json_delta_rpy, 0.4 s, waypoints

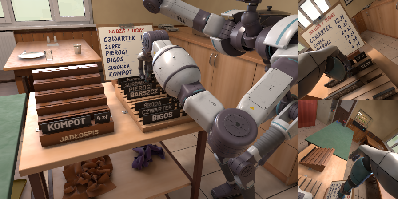R 723 -221 511, 0 0 -100, 100 0 0, 119, tips 21 -14 152, 30 130 154, 6 130 155. L 598 -139 99, 2 -15 -99, -11 98 -15, 0, tips 21 -47 153, 33 -67 154, 10 -66 154. Base. Camera 889 829 454, -28 -86 -42, -95 30 1

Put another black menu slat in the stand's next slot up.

{"right": {"position": {"x": 0.0, "y": -0.1, "z": 0.0}, "thumb": {"thumb_x": 0.0, "thumb_y": 0.1, "thumb_z": 0.0}}, "left": {"position": {"x": 5.1, "y": 3.1, "z": 59.1}, "rotation": {"roll": 0.0, "pitch": -1.4, "yaw": 0.0}, "thumb": {"thumb_x": 2.8, "thumb_y": -21.6, "thumb_z": -7.9}, "index": {"index_x": -2.0, "index_y": 9.5, "index_z": -3.7}, "middle": {"middle_x": -1.5, "middle_y": 10.8, "middle_z": -5.7}}}
